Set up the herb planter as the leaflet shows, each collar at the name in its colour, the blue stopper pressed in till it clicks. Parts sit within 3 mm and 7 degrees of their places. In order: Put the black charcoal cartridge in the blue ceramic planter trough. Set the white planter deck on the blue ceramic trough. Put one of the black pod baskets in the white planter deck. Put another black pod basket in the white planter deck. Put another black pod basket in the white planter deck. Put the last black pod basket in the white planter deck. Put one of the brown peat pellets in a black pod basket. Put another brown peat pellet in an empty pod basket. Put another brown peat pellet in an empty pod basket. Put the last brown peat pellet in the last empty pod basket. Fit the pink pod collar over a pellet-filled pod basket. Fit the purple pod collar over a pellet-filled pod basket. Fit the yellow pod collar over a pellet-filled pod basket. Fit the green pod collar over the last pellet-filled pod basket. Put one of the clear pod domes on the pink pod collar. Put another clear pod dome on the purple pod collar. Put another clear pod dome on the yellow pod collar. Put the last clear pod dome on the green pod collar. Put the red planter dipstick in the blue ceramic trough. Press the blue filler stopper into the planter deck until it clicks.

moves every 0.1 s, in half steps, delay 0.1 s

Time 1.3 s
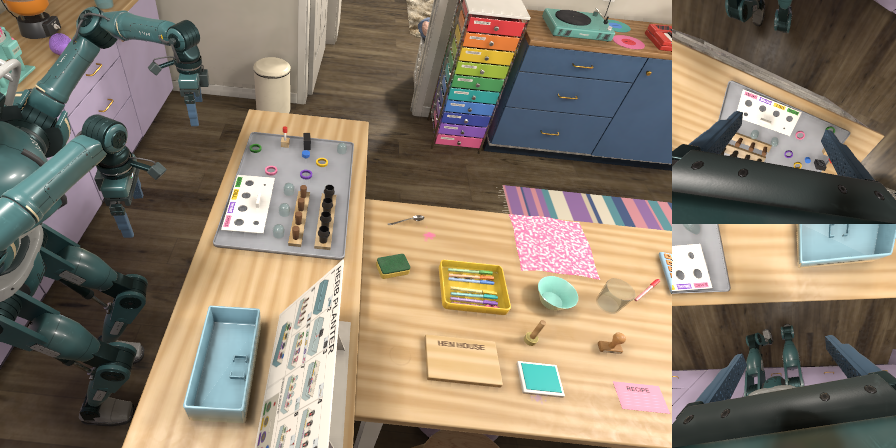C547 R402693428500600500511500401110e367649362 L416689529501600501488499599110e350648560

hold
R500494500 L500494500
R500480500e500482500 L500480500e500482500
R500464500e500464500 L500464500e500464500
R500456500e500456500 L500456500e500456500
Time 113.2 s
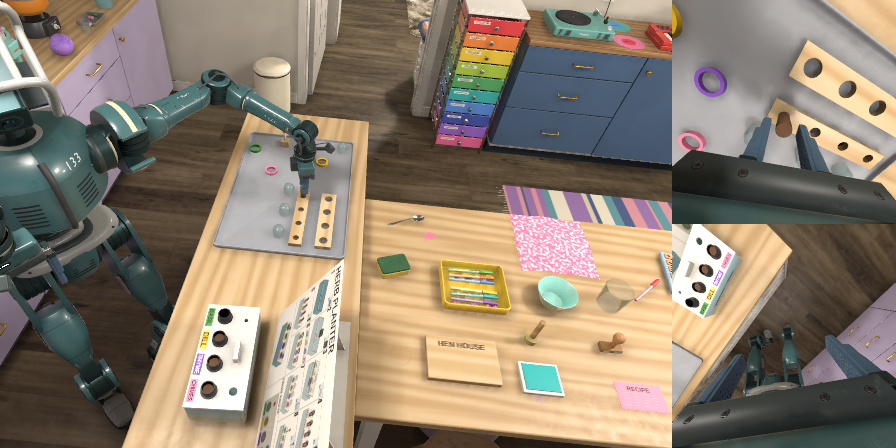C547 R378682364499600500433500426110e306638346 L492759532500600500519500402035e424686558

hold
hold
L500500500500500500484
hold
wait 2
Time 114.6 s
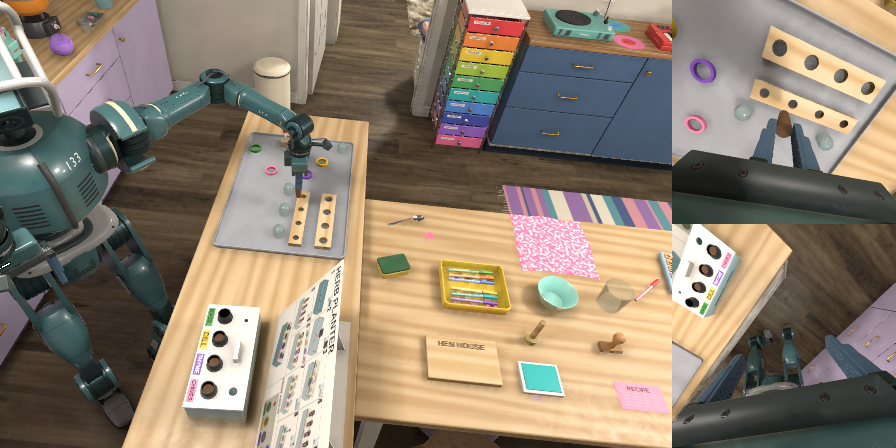C547 R378682364499600500433500426110e306638346 L487744515500600500503500400021e425685557

L466482398499528501500
L466486398499528501500
L466486398499528501500
L466486398500528500500
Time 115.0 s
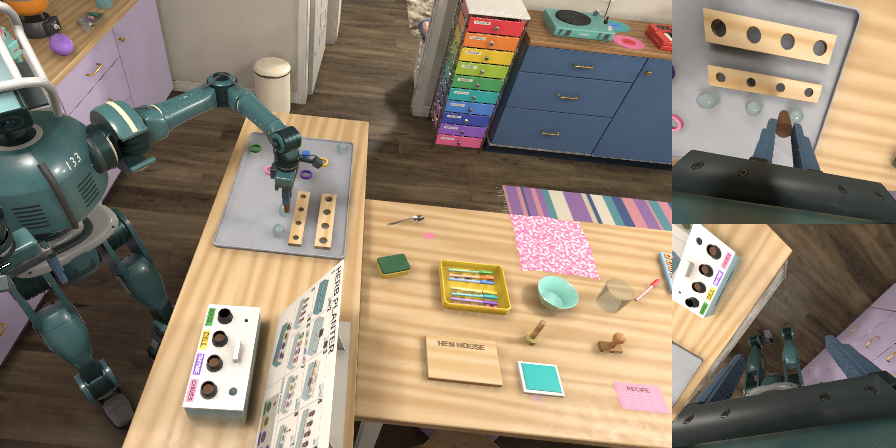C547 R378682364499600500433500426110e306638346 L480740493500600500481500402021e433685551

L467486397500530500500
L467486397499530501500
Re500500500 L466486398500528503500e551488438
L466486398500528500500
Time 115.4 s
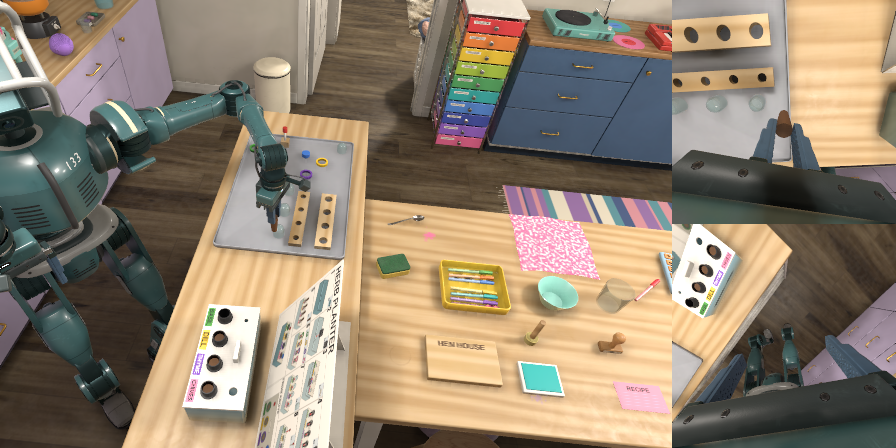C547 R378682364499600500433500426110e306638346 L472737470499600501460500408021e444684539

L467484397500528500500
L466488398499528501500
L466486398499530501500
L466486398500530500500
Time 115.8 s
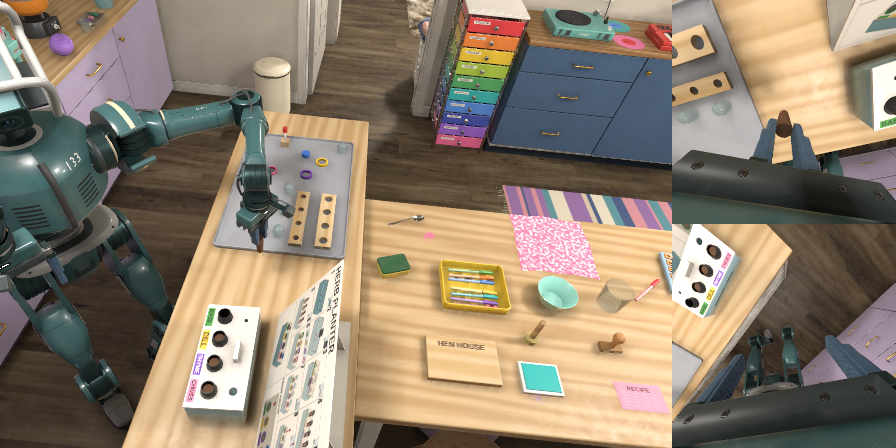C547 R378682364499600500433500426110e306638346 L465734447499600501440500420021e454682521

L467486397500528500500
L467486397499528501500e520484404
L467488399497528500500
L466490398499530499500
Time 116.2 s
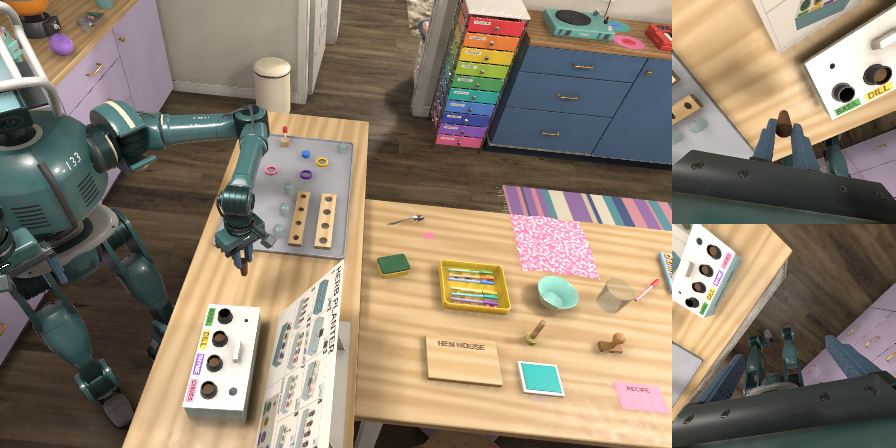C547 R378682364499600500433500426110e306638346 L459731427499600501426500433021e458680504

L468496405500528500500
L474502416499524501500
L479504434497518500500
L485506454499512499500
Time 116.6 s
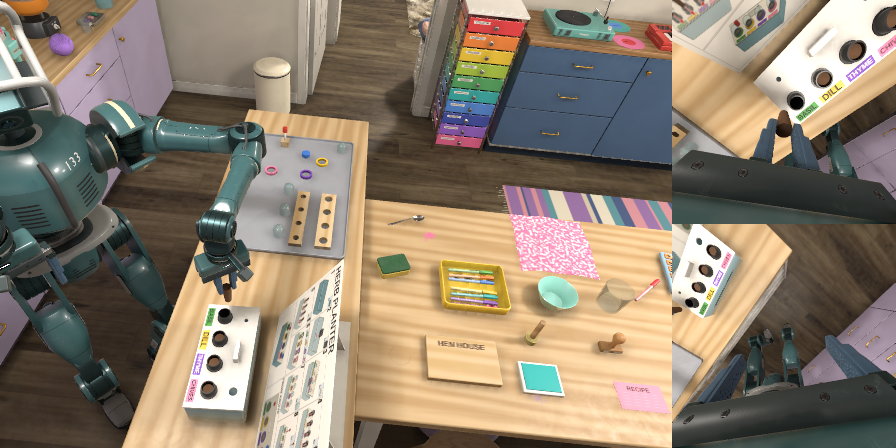C547 R378682364499600500433500426110e306638346 L452731407499600501414500448021e458679483

L490504472499508499500
L497502489
hold
hold
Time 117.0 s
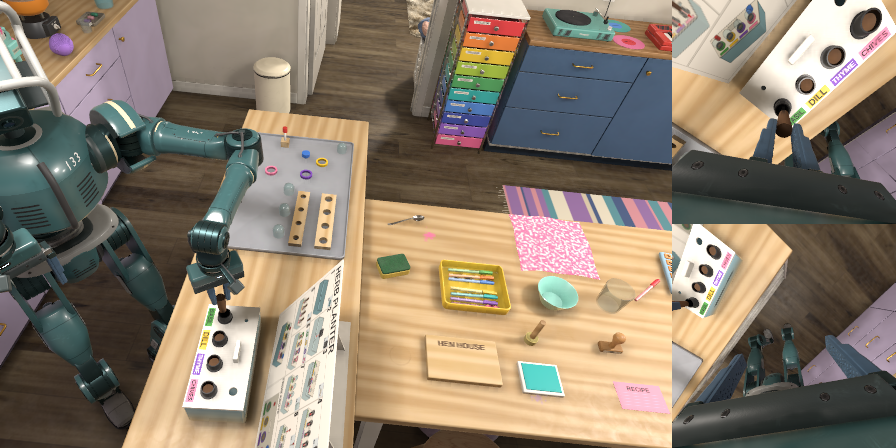C547 R378682364499600500433500426110e306638346 L450731402500600501412500453021e457679476

hold
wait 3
L501508501499500499500
L501516501497500497500
L501516501
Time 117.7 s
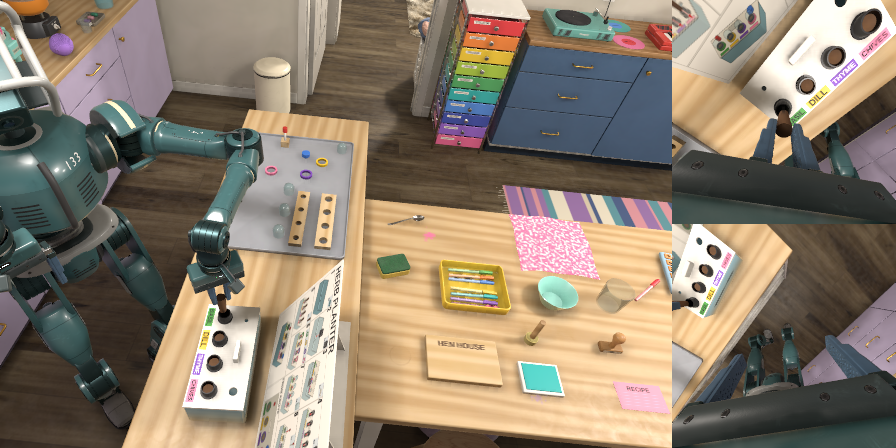C547 R378682364499600500433500426110e306638346 L451732402500600500412500453021e457679477

L500512500
L500514500
L500518500
L500526500
